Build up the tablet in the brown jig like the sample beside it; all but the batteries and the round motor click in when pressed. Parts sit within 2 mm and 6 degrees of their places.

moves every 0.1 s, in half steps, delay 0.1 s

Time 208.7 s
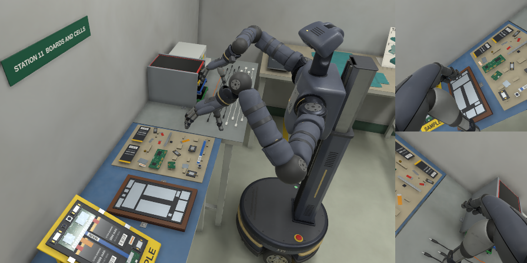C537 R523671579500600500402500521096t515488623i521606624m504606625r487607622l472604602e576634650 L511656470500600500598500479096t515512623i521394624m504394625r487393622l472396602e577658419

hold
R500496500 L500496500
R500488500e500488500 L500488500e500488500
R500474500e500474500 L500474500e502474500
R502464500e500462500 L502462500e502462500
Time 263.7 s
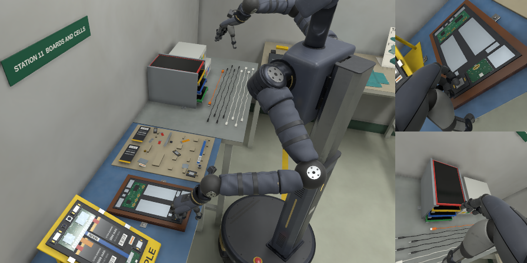C537 R535629604500600500432500574096t515488623i521606624m504606625r487607622l472604602e618591630 L497728424511599497597488477041t515493620i514417618m506457574r490460566l479461559e592660416

Li502493504
Li502491504
L510534498i502490505
L510522498t500495493i501501493
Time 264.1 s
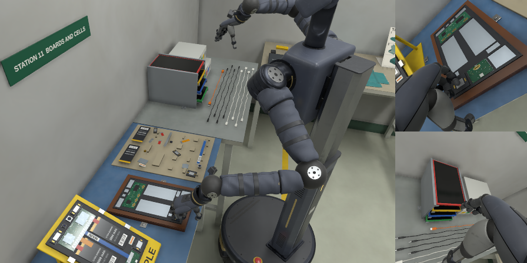C537 R535629603500600500432500573096t515488623i521606624m504606625r487607622l472604602e618592630 L497728424509600497597490478041t515493620i515418618m506457574r490460566l479461559e592661417

L510502498t500495492
L504486499t500495492i501504493
L498468500t500498499i500501500
L499468515500502498500t500496500i500504500m500500498r500500499l500500499
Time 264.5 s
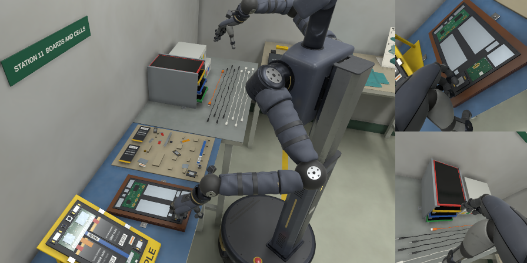C537 R534629603500600500432500573096t515488623i521606624m504606625r487607622l472604602e618592630 L498726423514599497596486478034t515487611i516420611m506457574r490460566l479461559e592659416

L497474533500506500500t500499500i500501499m500499500r500500501l500500501
L491484558500510502500t500497499i500503498m500500499r500500499l500500499
L485494579500516502500t500496499i500504499m500500497r500500497l500500497
L482498594501518504500t501495499i501505499r500500497l501500497
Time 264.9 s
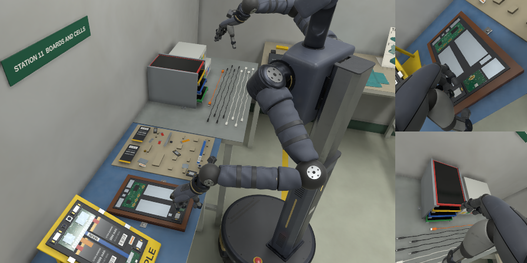C537 R535629603500600500432500574096t515488623i521606624m504606625r487607622l472604602e618592630 L497722432513599496595486472030t515485611i516422610m506456573r490460565l479461559e591659415

L483498598501518506500t500502498i499497500m500500502r500500502l500500501
L485500598503518503500t500504498i499495500r500500502l500500502
L485500596503518503500r500500502
L483500596503518505500l500500501e464542521
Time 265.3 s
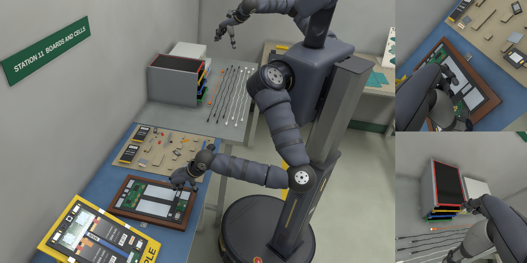C537 R535629603500600500432500574096t515488623i521606624m504606625r487607622l472604602e618592630 L494722453510599496591489459031t515485609i515421610m506456574r490460565l479461559e586665417

L485500596503518503500e460542523
L485500596503518503500
L483500596503518505500
L485500596503518505500
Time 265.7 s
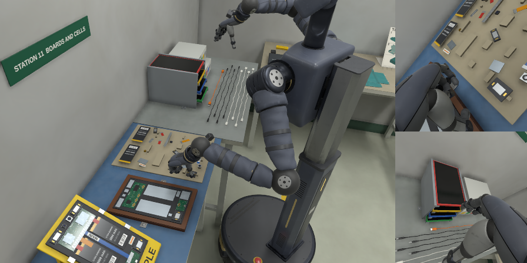C537 R535629603500600500432500574096t515488623i521606624m504606625r487607622l472604602e618591630 L490722474506600496585493447032t515486609i515420610m506456574r490460566l478461559e577674421

L485500596503518503500
L485500596503518503500
L483500596503518503500
L483506596505518503500
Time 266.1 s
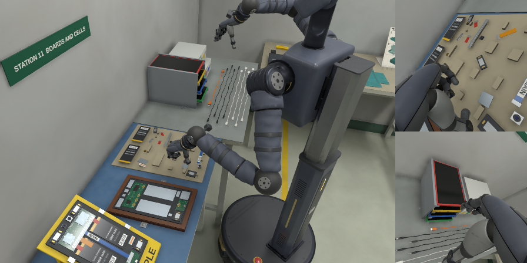C537 R535629603500600500432500574096t515488623i521606624m504606625r487607622l472604602e618592630 L486722495502600498577497436032t515486609i515420610m506456574r490460566l478461559e565682428

L484518594505518503500
L486528583505516503500
L490536566503514503500
L495530540502508502500
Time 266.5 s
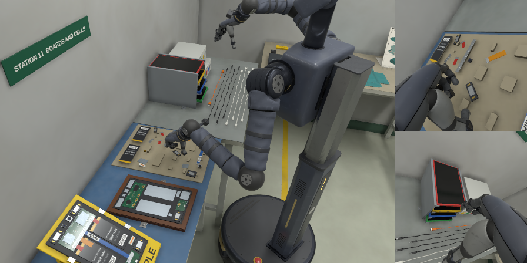C537 R534629603500600500432500574096t515488623i521606624m504606625r487607622l472604602e618592630 L483726514500600500568500427032t515486609i515420610m506456574r490460566l478461559e554688438

L498514517
hold
hold
hold
hold
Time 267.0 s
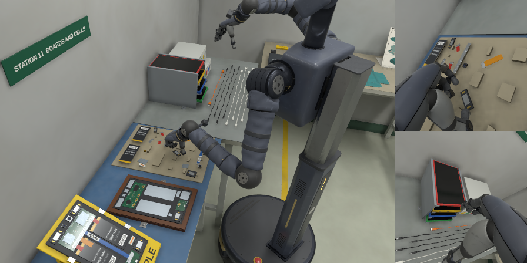C537 R535629603500600500432500574096t515488623i521606624m504606625r487607622l472604602e618592630 L483729518500600501566500425032t515486609i515420610m506456574r490460566l478461559e552690441

L500514498500500502500
L499528496
L501530496
L502524498
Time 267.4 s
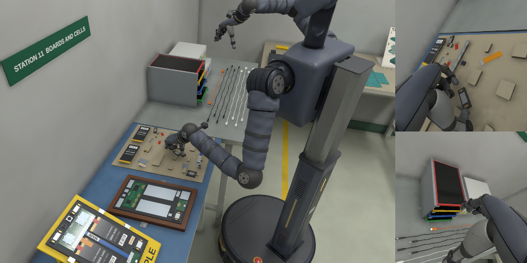C537 R535629603500600500432500574096t515488623i521606624m504606625r487607622l472604602e618592630 L482733518499600501566501425032t515486609i515420610m506456574r490460566l478461559e553690441

L500514500
hold
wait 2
Lt501497498i501504498
L500504500t501495498i501505498
